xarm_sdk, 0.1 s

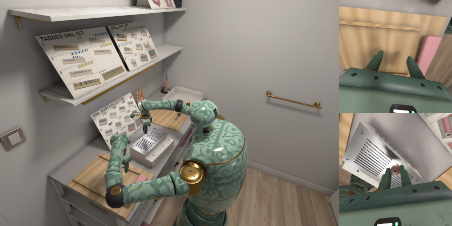R 551 -100 152, 0 -1 -100, 74 -67 0, 24. L 517 211 106, 1 0 -100, -99 13 0, 64. Base. Camera 12 754 971, 33 -77 -55, -90 -43 7
right.set_servo_cartesian([551.4, -99.7, 151.6, 179.9, 0.4, 47.6])
right.set_gripper_position(185)
left.set_servo_cartesian([517.0, 211.2, 106.1, -179.7, 0.2, -97.7])
left.set_gripper_position(498)
base.move(0.0, 0.0, 0.0)

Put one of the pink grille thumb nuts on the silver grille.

right.set_servo_cartesian([562.1, -43.6, 159.4, 180.1, -0.1, 45.6])
right.set_gripper_position(0)
left.set_servo_cartesian([517.0, 211.2, 106.4, -179.7, 0.1, -97.7])
base.move(0.0, 0.1, 0.0)
